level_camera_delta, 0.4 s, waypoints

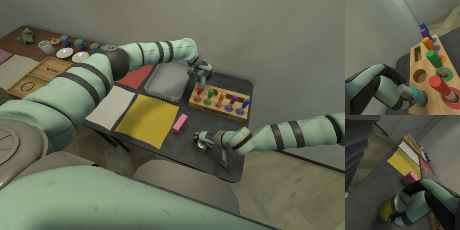R 120 587 190, 0 100 0, -79 0 61, 42, tips 12 11 105, 18 66 105, 4 66 105. L 146 516 496, 2 100 -1, -97 2 -24, 34, tips 12 -16 104, 17 -63 105, 3 -62 105. Base. Head 17 57. Camera 638, -1 87 50, 100 2 0

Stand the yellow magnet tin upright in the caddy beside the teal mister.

R500498500500500500485t501520497i499487498m501492499 L500496499500500500501t500501500i500499500m500499500 B500500500
